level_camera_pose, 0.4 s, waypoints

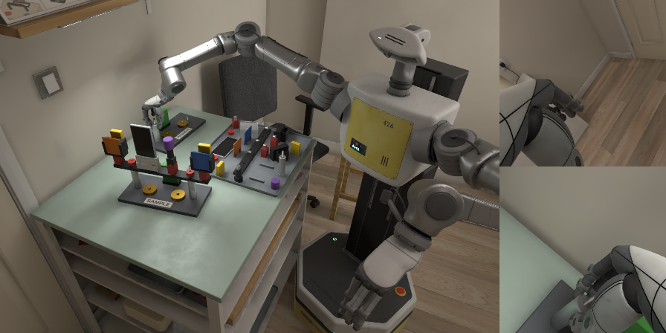R -393 775 1290, 0 100 -1, -94 0 33, 17, tips 16 34 134, 26 67 135, 6 66 135, -10 43 64. L 232 638 408, 0 100 0, 79 0 62, 104, tips 9 10 133, 25 -112 135, 6 -113 135, -11 -113 131. Base. Camera 872, 0 61 79, 100 0 0
R402694572500600499406500533017t500500500i500500500m500500500r500500500 L558660352500600500579500562104t500500500i500500500m500500500r500500500 B500500500

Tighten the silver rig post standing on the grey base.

R401693572500600500467500595002t500509498i499495499m500496499r500500499
